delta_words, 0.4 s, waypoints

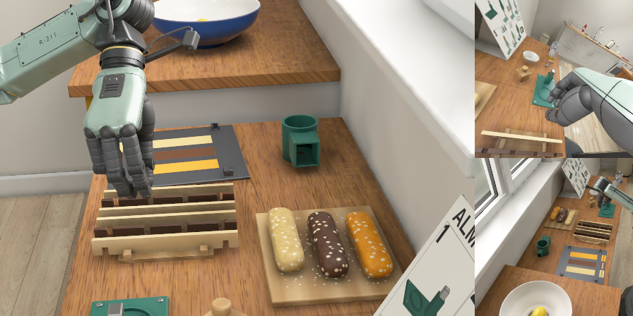R -157 475 915, 13 99 -8, -22 -5 -97, 16, tips 20 38 149, 30 72 150, 8 73 150, -13 48 80. Camera 1433, -2 44 90, 100 4 0

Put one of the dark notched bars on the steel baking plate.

R right 9 down 27 away 56 ccw 10 tipleft 3 close 7t500506499i500497499m500498499r500500498
